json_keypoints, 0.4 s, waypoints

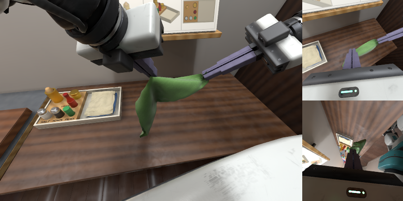R 351 -277 1107, 32 68 -66, -94 16 -29, 2. L 387 -110 1129, 39 -51 -77, -52 -81 27, 2. Base. Head -19 49. Camera 144 -25 1304, 62 -21 -75, -32 -95 0
{"right": {"points": [312.7, -359.4, 1185.9, 361.5, -279.1, 1110.4, 340.6, -275.5, 1104.0]}, "left": {"points": [340.7, -48.7, 1220.8, 381.7, -118.7, 1131.7, 393.1, -100.9, 1125.7]}, "base": [0.0, 0.0, 0.000], "head": [-0.329, 0.850]}

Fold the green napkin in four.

{"right": {"points": [312.8, -359.3, 1185.7, 360.7, -279.0, 1109.9, 341.8, -275.7, 1104.1]}, "left": {"points": [340.6, -48.4, 1220.7, 381.8, -118.0, 1131.4, 392.7, -101.1, 1125.7]}, "base": [0.1, 0.1, 0.000], "head": [-0.327, 0.850]}
